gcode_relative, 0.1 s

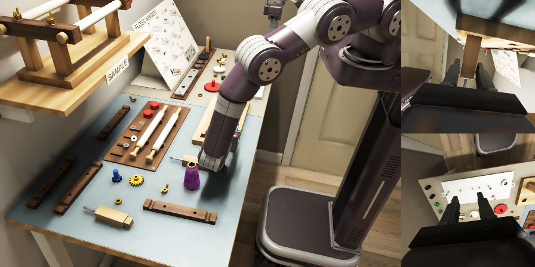R 313 -318 199, -1 0 -100, -1 100 0, 42. L 391 202 81, -2 -97 -26, 100 -2 0, 39. Base. Camera 278 1011 700, 19 -76 -63, -97 -25 1

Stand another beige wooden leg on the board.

T2 G91 G1 X0.3 Y9.9 Z2.3
